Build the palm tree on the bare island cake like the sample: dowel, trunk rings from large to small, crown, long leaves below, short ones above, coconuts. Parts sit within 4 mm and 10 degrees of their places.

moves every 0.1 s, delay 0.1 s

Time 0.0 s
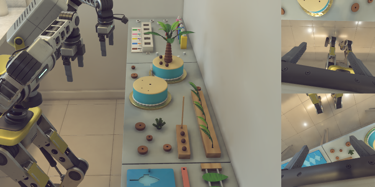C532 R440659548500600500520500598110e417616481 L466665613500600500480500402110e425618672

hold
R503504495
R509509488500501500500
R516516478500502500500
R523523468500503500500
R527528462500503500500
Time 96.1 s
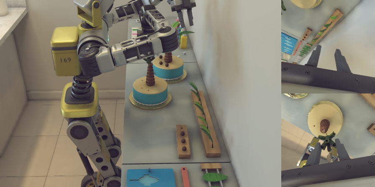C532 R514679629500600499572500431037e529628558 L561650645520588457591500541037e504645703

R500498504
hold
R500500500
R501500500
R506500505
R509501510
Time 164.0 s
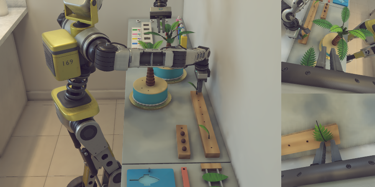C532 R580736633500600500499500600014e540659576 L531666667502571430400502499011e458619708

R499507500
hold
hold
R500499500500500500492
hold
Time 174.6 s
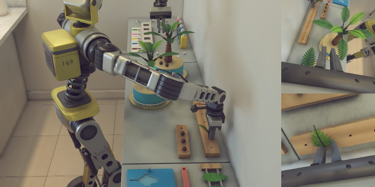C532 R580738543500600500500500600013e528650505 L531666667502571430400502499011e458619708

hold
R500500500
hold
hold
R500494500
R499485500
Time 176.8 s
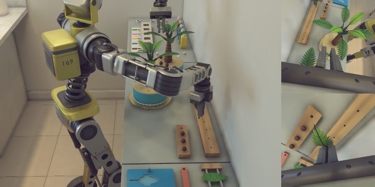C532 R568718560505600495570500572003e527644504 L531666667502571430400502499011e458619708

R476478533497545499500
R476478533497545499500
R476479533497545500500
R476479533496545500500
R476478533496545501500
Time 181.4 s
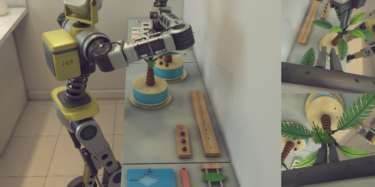C532 R518679632478595522430500429007e542622549 L531666667502571430400502499011e458619708

R507463491499497499500
R512470472497486495500
R517481453494474491525
R520487442493467488500
R522488440493465486500e491498464
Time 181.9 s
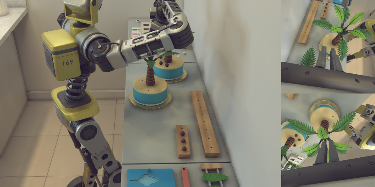C532 R523663620481597514445501417018e540617541 L531666667502571430400502499011e458619708

R523489440495465485500e489502460
R523491441497465485500e487509454
R523494441499464485500e482516448
R524497442501464485500
R523501444503464485500
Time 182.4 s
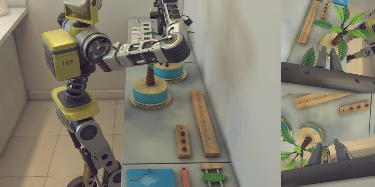C532 R536658585506600502514501401032e530624511 L531666667502571430400502499011e458620708

R522507446505463485500
R519518453507463486500
R516528461509463487500
R512537470511464488500
R509545476511465490500e439538474
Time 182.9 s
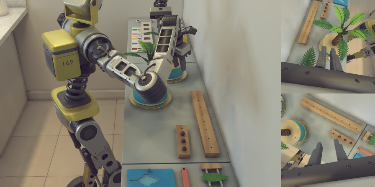C532 R546667560523594527573501432032e501647485 L531666666502571430400502499011e458620708

R506550480512465492500e448531485
R505552483513465494500e461522492
R504552482514466496500e478512497
R503552482514467497500e494507500
R501552481514466499500e512503503
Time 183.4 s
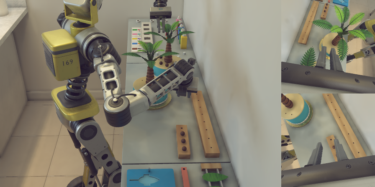C532 R549694549505581559599502489032e484658481 L531666667502571430400502499011e458619708

R500553481514465501500e534495508
R500548482513468502500e547483512
R500539483510474503500e554473518
R500532484508479503500
R501529485507481502500
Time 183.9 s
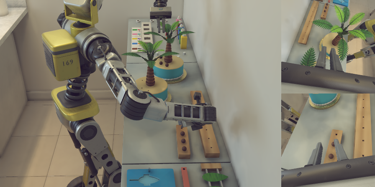C532 R548719540466564569590501543032e509648489 L531666666502571430400502499011e458619708

R501526488506484502500
R501519493504488502500
R500509497502494501500e514507514
R500502500e503503503
R500500500e499501499
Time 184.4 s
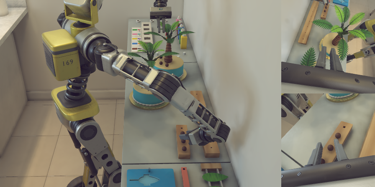C532 R549728536450557565579500561032e524647501 L531666667502571430400502499011e458619708

Re499501499
hold
hold
R499505502500499500500
R497511504
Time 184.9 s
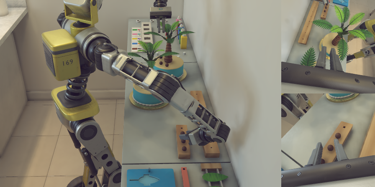C532 R549728536450557565579500561032e524648500 L531666667502571430400502499011e458619708

R497513505
R497512504e501508502
R498510503
R499508500
R501507500
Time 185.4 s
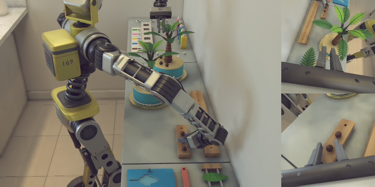C532 R547734538449557564578500562032e525651502 L531666666502571430400502499011e458619708

R501506500
R500504500
hold
hold
R500500500500500500486
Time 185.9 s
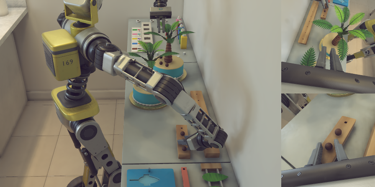C532 R547737538449557564578500562032e527652504 L531666667502571430400502499011e458619708

hold
hold
hold
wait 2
R500492500e493498492
R500484500e488496486
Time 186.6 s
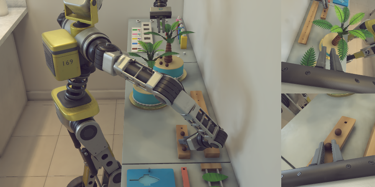C532 R548736538449557564578500562019e526652503 L531666667502571430400502499011e458619708

R500480500e486494485
R499480503500499500500e487496487
R495485516500496500500
R490490531500492500500
R487491546500488500500
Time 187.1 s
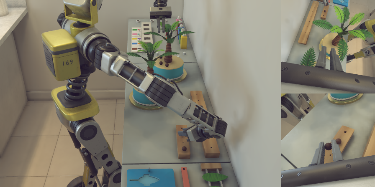C532 R545727544445557561575500567019e521650498 L531666666502571430400502499011e458619708

R485491554500486500500
R483490557500486500500
R483489557500486500500
R484489556501486500500
R484490556501486501500e526499538
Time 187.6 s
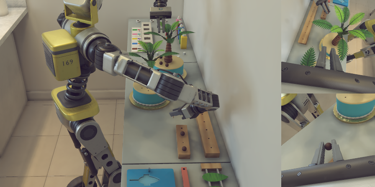C532 R537722575431557545554500584019e531650509 L531666666502571430400502499011e458619708

R484490556500486501500
R484489557500486500500
R484489556500486500500
R483490555500486500500
R480491549501488500500e511501548
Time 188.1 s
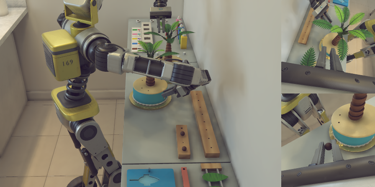C532 R530717602422557526532501595019e541650529 L531666666502571430400502499011e458619708

R475494541501490500500e506499540
R471497526e503498523
R468499514500498500500
R471500506500500500500
R477500504
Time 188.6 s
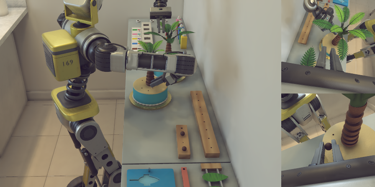C532 R514714619419557516520500598019e545650547 L531666667502571430400502499011e458620708

R487501502
hold
hold
hold
hold
R502504499
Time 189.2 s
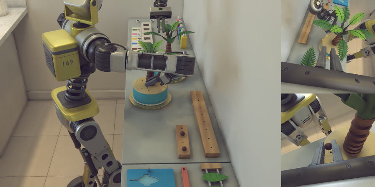C532 R510715619420557517521500598019e545650546 L531666667502571430400502499011e458620708

R504507499
R503507499
R501506500
R500506500
R500506500
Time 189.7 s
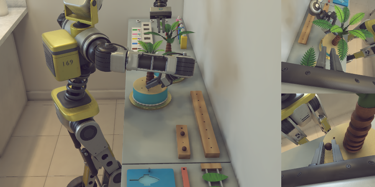C532 R511718619420557517521500598019e545652547 L531666667502571430400502499011e458620708

R500506500
R500506500
R500506500
R500506500
hold
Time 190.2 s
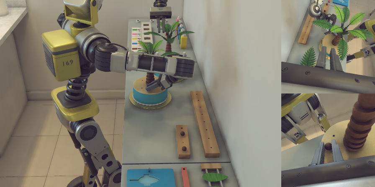C532 R511721619420557517521500598019e545654547 L531666667502571430400502499011e458620708

hold
hold
R500500500500500500513 L500487500
R502499500 L500475500
R510494498 L500470500
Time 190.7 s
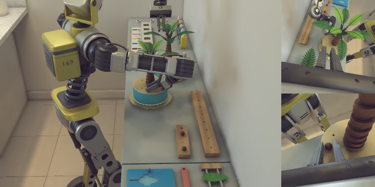C532 R512721619420557517521500598032e545655548 L531661667502571430400502499011e458618707

R520489496500501500500 L500474500
R534485495500503500500 L500484499
R544484496500507500500e500491493
R548490504501521502500e499496486
R549500513501535503500
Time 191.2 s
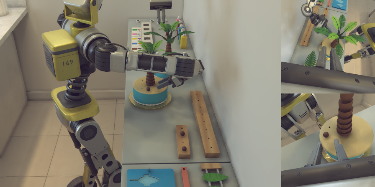C532 R530715618423556530535500594032e545651543 L531653666502571430400502499011e458615706

R550505516502543504500
R551505517503544503500
R551506516503545503500
R552506515504545502500e492507476
R553506514504545501500e492506480
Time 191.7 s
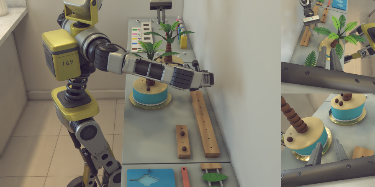C532 R558718626466549580592500539032e541656529 L531653666502571430400502499011e458615706

R554506512504544501500e493509486
R554505511504544500500
R551505509504542499500
R539504506503533499500
R526503503502523500500
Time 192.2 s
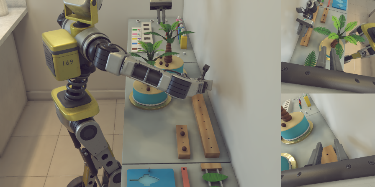C532 R583720630527544586596500470032e538662526 L531653666502571430400502499011e458615706

R513501502501512500500
hold
hold
hold
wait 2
B498500497
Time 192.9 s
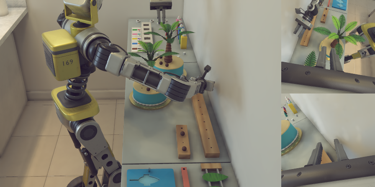C532 R588721630539543581590500456032e538666527 L531653666502571430400502499011e458615706

B494500488
B488500475
R500500498 B481501462
B475501450
R500499498 L499499499 B470502441
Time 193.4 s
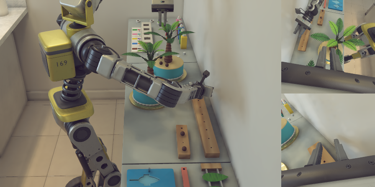C532 R584721610548543577585500447032e523666513 L531653652494571430401502510011e463615699

L500499499 B467502433
R499499499500501499500 L500500499 B464502428
R499500500 L500500499 B463502425
B462503424
B463503426
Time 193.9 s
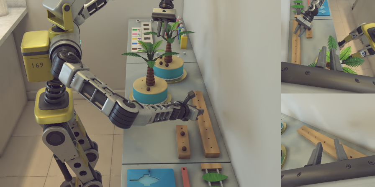C532 R567721566566542562569500428032e489666490 L526653620477571433406502534011e470615684

B466502431
B470502438
B474502446
R501500501 B478501457
L500500502 B484500469
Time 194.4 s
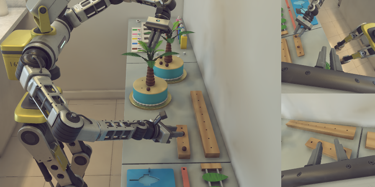C532 R541721530579542545550500413032e444666473 L513653591462571441417502555011e475615666

R501500501 B491500482
hold
R502501502500499500500 L502501502
hold
hold
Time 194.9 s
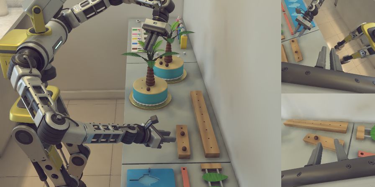C532 R535721524580542542547500412032e433666471 L511653587460571442419502559011e475615662

hold
R507504500499505503500 L500500500
R514509499498511505500
R521513499497517508500
R524516498497520510500
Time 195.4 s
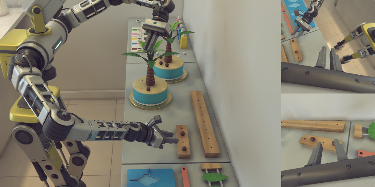C532 R540724524582549529533501406032e440663475 L510653587460571442419502559011e475615662

R521512497497518509500
R514509498498513507500
R507505499499507504500
hold
hold
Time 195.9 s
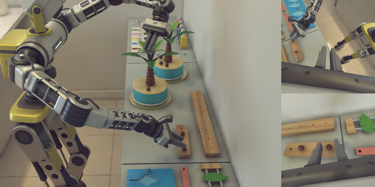C532 R547729523581558511514500401032e450659484 L510653587460571442419502559011e475615662

hold
R503505501
R506510503500500499500
R506512504
R506511503
R504510501
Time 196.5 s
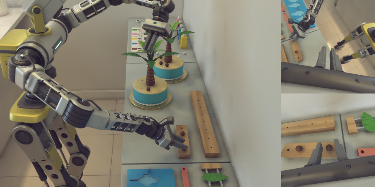C532 R549732524581558512514500401032e451663486 L510653587460571442419502559011e475615662

R501508501
R499507500
R500506500
R500504500
hold
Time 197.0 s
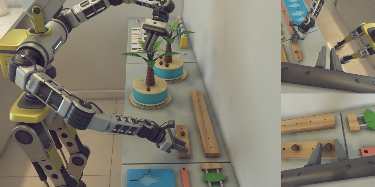C532 R550737524581557512514500401032e452666488 L510653587460571442419502559011e475615662

hold
R500500500500500500486
hold
hold
hold
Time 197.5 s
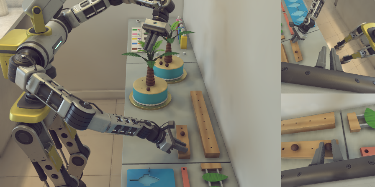C532 R550737524581557512514500401019e452666488 L510653587460571442419502559011e475615662

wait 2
R500492500
R500484500
R500480500
R499481502500499500500
R492485515500494500500
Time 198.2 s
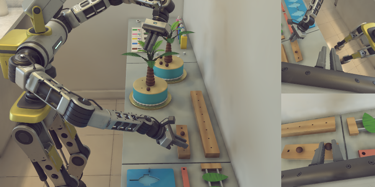C532 R550729524581557512515500401019e452660486 L510653587460571442419502559011e475615662

R482491531500489500500
R475493545500485500500
R471491553500482500500
R468491556500481500500
R467491556500481500500
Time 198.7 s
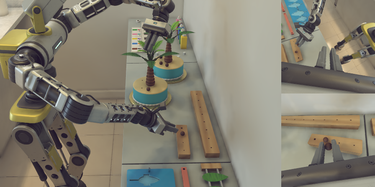C532 R539725545576557531538500408019e452657485 L510653587460571442419502559011e475615662

R467491556500481500500
R467491556500481501500
R467491556501480501500
R467491555501480500500
R466491555500481500500
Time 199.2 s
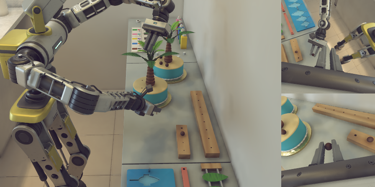C532 R521720576560557556568501427019e456652490 L510653587460571442419502559011e475615662

R466490555500481500500
R466491555500481501500
R467491554500481501500
R475492551500484500500
R484494547500488500500
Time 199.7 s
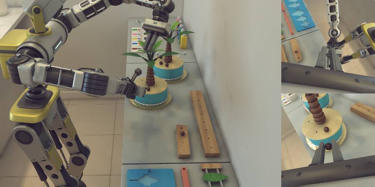C532 R503714608535558574590501457019e466644509 L510653587460571442419502559011e475615662

R496498541500493500500
R506500535
R510500528
R509500522
R505500512
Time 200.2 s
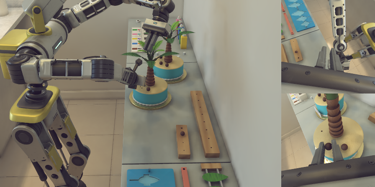C532 R504714625530558576593501463019e469643525 L510653587460571442419502559011e475615662

hold
hold
hold
R500500500
R501502500
R502507499
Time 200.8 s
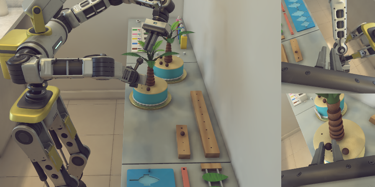C532 R505714627530558576593501463019e469643528 L510653587460571442419502559011e475615662

R502509499
R501508499
R500506500
R500505500
R500506500
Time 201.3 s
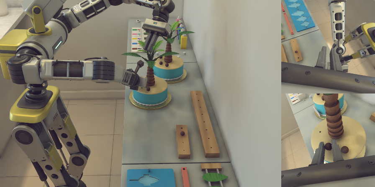C532 R506718626530558576593501463019e469646528 L510653587460571442419502559011e475615662

R500506500
R500506500
R500506500
R499505500
hold
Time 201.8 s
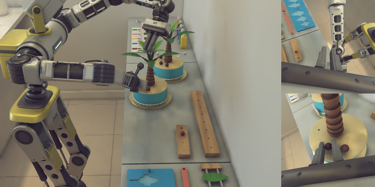C532 R506721626530558576593501463019e469649528 L510653587460571442419502559011e475615662

R500500500
hold
hold
R500500500500500500513
hold
hold
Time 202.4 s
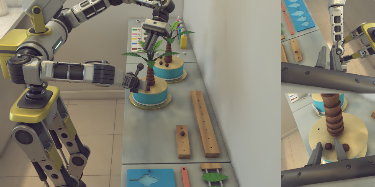C532 R506721627530558576593501463032e469650528 L510653587460571442419502559011e475615662

hold
R499497496
R495492488
R492487477 L501505499503503498500
R489484467 L504513496508508494500
R488483459 L509524493514515488500
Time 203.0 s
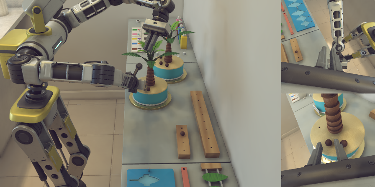C532 R504718621530558576593500463032e469647522 L511654587460572444420502560011e475615661

R488485452 L514534490519522482500
R490488447 L517540488521526476500
R492489445 L519541487520528473500
R492489445 L521540486517528471521
R492490445 L523540485513528469500
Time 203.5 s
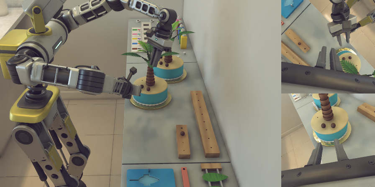C532 R497710593531557576593500462032e458637492 L519674581481598489456501590011e478615635

R492490444 L525541483510528467500
R492490444 L527542479507528466500e500504488
R493490445e465482468 L527544475503527467500e505515493
R493491446e465481474 L526546472499525469500e509525495
R493491447 L526547470496524472500e510534495
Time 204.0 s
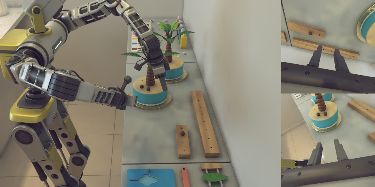C532 R492704563531557576593500462032e439628473 L533697570538592498506500600032e479620628

R494490449500500500500e462493476 L525547469494522474500e510542492
R495492456e463504477 L523546469493520477500e507545490
R496496467e473507484 L520544470492519480500
R498498479e482506490 L517539473492517483500
R499499491 L512530481492513487500e500551503
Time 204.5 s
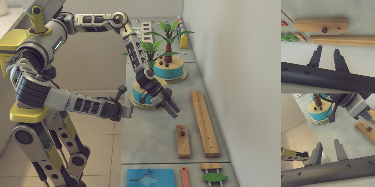C532 R489700542531557576593500462032e424628464 L544719555566569471541499591032e482639624

L508520488494508491500e498542508
L505510496e498524506
Le499508503
R500500499
hold
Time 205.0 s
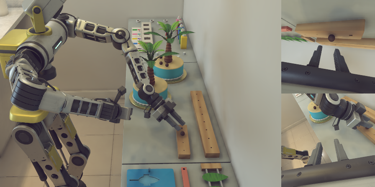C532 R488700539531557576593500462032e422629463 L548728548570557457553500585032e481656625

hold
hold
hold
L501500501
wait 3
L502505498500501500500
